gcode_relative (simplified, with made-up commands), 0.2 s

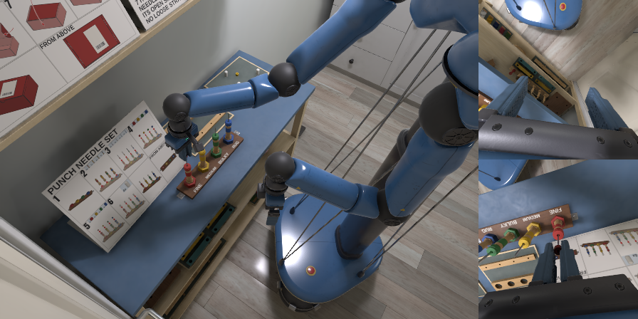R 623 -7 203, 0 0 -100, 62 78 0, 12. L 353 162 183, 0 0 -100, 0 100 0, 94. Base. Camera 472 628 1143, -2 -55 -84, -100 -1 3

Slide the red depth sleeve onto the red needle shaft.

T1 G91 G1 X0.6 Y0.3 Z-12.3 A0.0 B0.0 C0.0 S0.5
